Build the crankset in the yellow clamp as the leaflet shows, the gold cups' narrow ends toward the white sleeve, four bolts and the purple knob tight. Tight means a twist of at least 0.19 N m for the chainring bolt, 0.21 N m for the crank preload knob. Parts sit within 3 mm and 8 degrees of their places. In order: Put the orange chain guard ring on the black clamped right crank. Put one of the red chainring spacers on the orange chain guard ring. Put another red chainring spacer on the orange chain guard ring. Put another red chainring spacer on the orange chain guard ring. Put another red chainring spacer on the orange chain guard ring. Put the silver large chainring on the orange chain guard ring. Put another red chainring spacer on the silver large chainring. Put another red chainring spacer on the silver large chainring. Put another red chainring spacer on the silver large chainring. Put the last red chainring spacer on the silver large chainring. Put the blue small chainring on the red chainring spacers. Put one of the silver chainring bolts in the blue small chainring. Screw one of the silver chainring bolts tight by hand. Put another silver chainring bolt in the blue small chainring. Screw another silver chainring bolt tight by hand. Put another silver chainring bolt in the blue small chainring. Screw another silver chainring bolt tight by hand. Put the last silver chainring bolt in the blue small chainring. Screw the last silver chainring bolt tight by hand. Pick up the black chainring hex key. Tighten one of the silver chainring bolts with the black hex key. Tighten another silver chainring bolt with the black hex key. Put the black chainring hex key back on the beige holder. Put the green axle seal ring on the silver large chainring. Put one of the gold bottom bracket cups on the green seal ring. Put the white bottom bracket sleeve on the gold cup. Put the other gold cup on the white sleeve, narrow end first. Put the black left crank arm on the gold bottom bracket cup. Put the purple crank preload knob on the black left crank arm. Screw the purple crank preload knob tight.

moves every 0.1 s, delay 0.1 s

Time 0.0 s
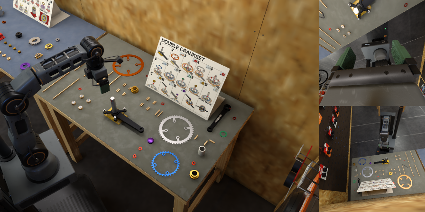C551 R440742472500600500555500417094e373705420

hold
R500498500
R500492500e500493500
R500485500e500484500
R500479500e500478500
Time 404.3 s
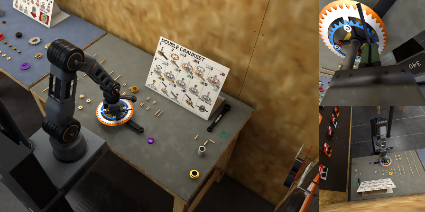C551 R448804479500600500523500403004e422679447

hold
hold
hold
hold
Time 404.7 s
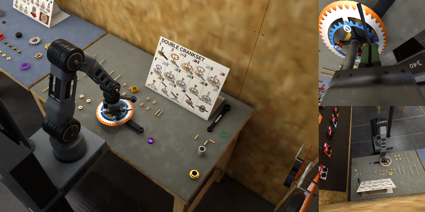C551 R448804479500600500523500403004e422679447

R500500500500499500500
R500500500500494500500
R500500501500489500500
R500500501500491500500
R500499500
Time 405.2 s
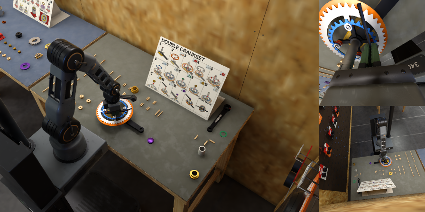C551 R448804479500600500531500405004e422679447

R500497500
R500494500
R500493500
R500491500
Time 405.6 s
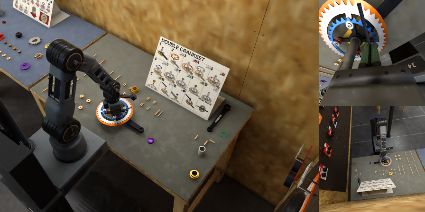C551 R448802479500600500534500406004e421678445

R500485500
R500478500
R499467501499499500500
R497458504498496500500
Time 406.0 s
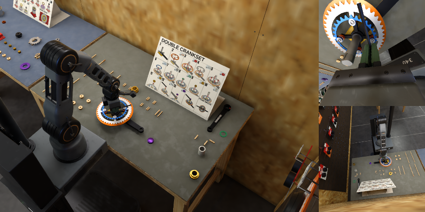C551 R448796479500600500533500406004e418676440

R492461512495491500500
R487472520492486499500
R482485530489480498500
R477496536487475497500
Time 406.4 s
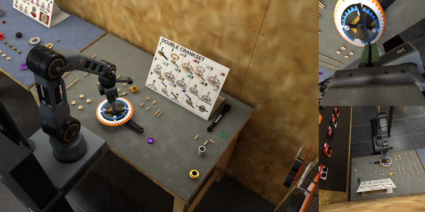C551 R444780486502600492548492412004e411675435

R476506540486473495500
R476512541486473494500
R477515541487473493500
R477516540489472492500
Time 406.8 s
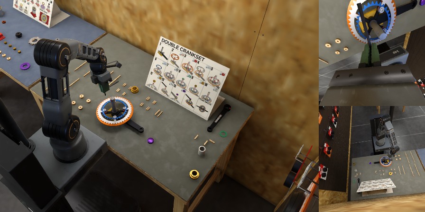C551 R433783502516595475576471441004e410680455

R477517541490472491500
R478517542491471489500
R478517542492471488500
R478517542493471488500
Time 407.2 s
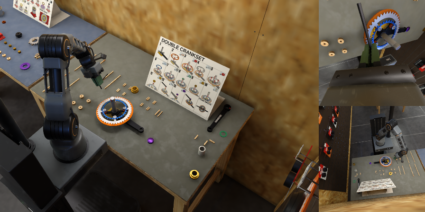C551 R425789517538588472586456476004e405687468

R478519543494472488500
R478523543496472487500
R480529539497474488500
R482534535499476489500
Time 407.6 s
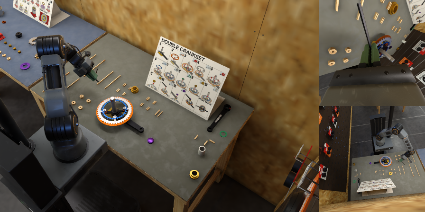C551 R415798535562577485578440516004e394700482

R488538525500483493500
R494538514500491496500
R499531505500496499500
R501521501
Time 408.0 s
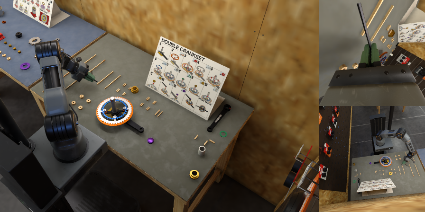C551 R409815546573568501564432536004e387717492

R501510500
hold
hold
R500500499
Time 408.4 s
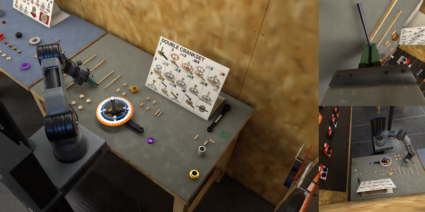C551 R410819546572569502564432536004e387718492

hold
R500502500
R500504500
R500505500
R500505500
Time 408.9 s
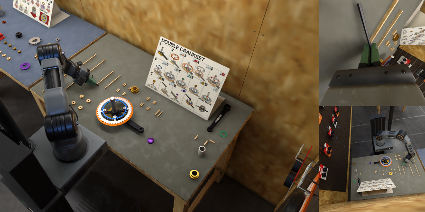C551 R409820546572569501564432536004e386719493

R500505500
R501504500
R500500500
hold
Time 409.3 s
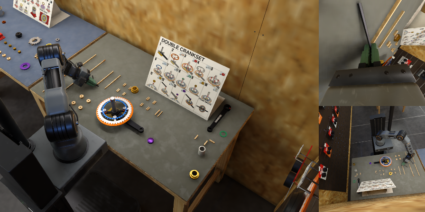C551 R409821546572569502564432535004e386720493

R500499500
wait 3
R500500500500500500510
R501500500500500500507
hold
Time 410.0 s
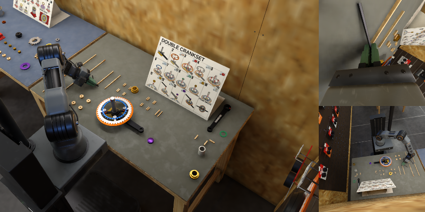C551 R409821546572569501564432536004e386720493

hold
hold
hold
hold
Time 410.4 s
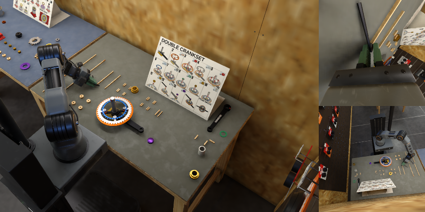C551 R410821546572569501564432536011e386720493

R499499500
hold
R498498500
R497497499
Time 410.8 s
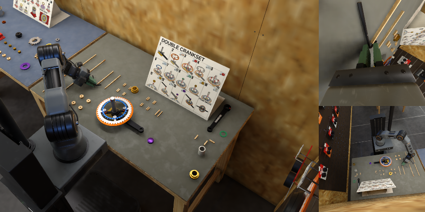C551 R409821546572569501564432536011e386720493

R495495499
R494494500
R492493500
R491492500
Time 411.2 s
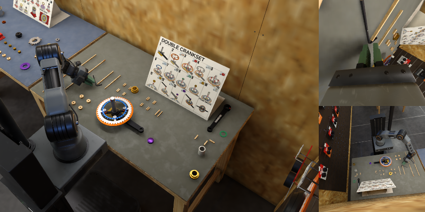C551 R407819546572569501564432536011e386719492

R494494500
R498497500
hold
hold
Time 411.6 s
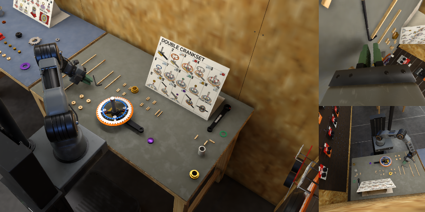C551 R405817546573569501564432536011e384718491

R500490500500500500539
R501479499500501500500
R505470496500504500500
R512468492498508501500
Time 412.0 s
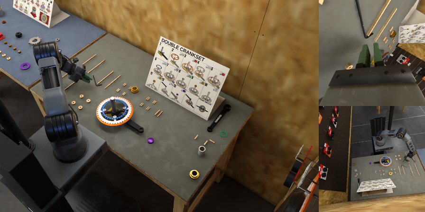C551 R406809545573569500565432534022e385713489

R524472486497517503500
R535478480496525504500
R542487476495530505500
R543494474495533506500
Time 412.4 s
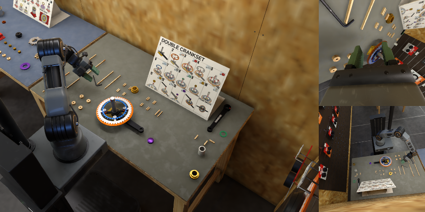C551 R416800539566572479575436519050e392708487

R543498474496534506500
R543500475497533506500
R543502475498533507500
R542503475499533507500
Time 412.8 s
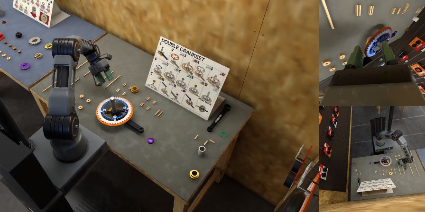C551 R434800529541575448581444483050e407708489

R542503476499533507500
R542502477500534507500
R542502478501534507500
R541502479502533507500
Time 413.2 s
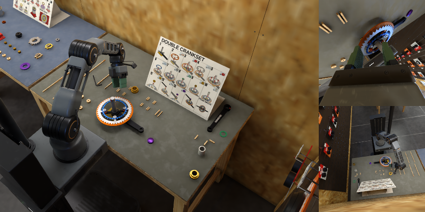C551 R452801519503577436569452446050e425710487

R541502480503533507500
R542502480503534506500
R542502480504534506500
R542502482505534505500
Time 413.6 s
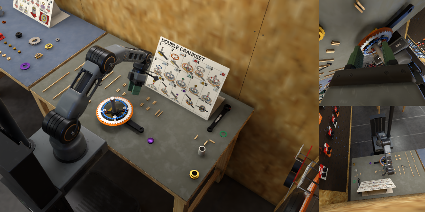C551 R472802510462578450533461414050e447715479

R543502482505534505500
R544502482505534504500
R544502483506534503500
R544501484506534503500
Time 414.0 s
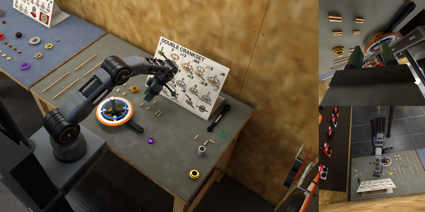C551 R488802503441577477495468405050e459719470

R545501484507534502500
R546502483507534501500
R547502483507534500500
R548502484507535500500
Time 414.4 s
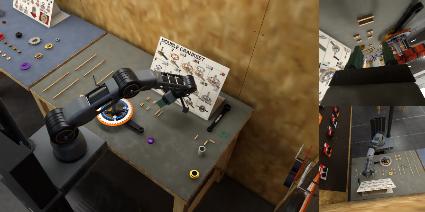C551 R508803496437576516450476417050e470724458

R549502484507535499500
R549502483507535498500
R550501483506535497500
R550502483506535497500
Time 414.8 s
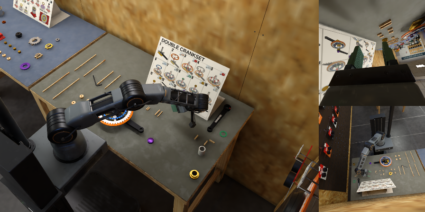C551 R531804488459573555412484456050e477729442

R551502483506535496500
R552501482505536495500
R552501481504536495500
R552501480504536494500
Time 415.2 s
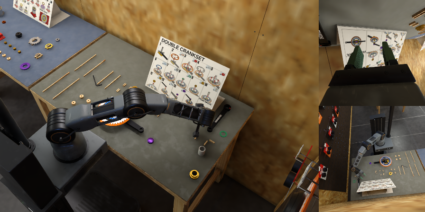C551 R550804482492570571401490498050e479730436

R553502479504536494500
R552503479503535494500
R550506479502534494500
R546510480501532494500
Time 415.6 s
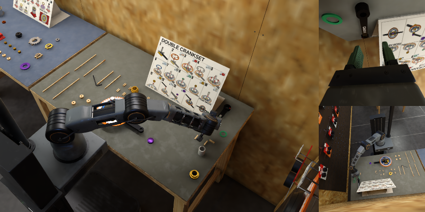C551 R572805472533565568412496547050e480732431

R535517485500525495500
R524522491500517496500
R512522496500509498500
R504518500
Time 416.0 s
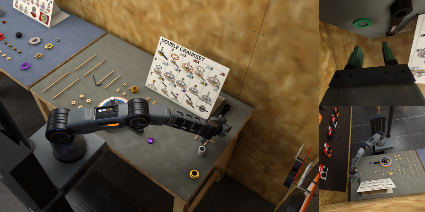C551 R586812466557562554431499573050e482741432

R500510502
R499504502499500499500
hold
hold
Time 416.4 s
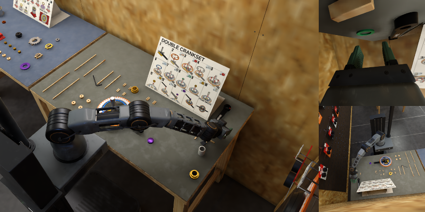C551 R586816466558562553432500574050e482745432

hold
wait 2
R501502499
R502504498
R502505496
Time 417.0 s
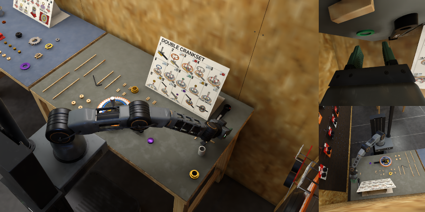C551 R586817466558562553432500574050e482745432

R501504496
R501504498
R500505500
R500506500
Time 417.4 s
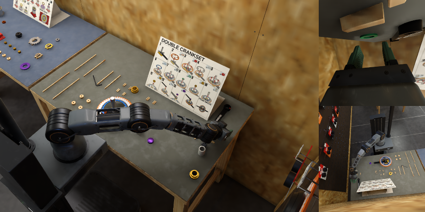C551 R587819465558562553432500574050e483748431

R500505500
R500505500
R500504500
R500505500
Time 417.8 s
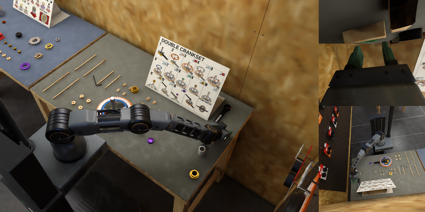C551 R587821465558562553432500574050e483749431

R500505500
R500505500
R501504500
hold
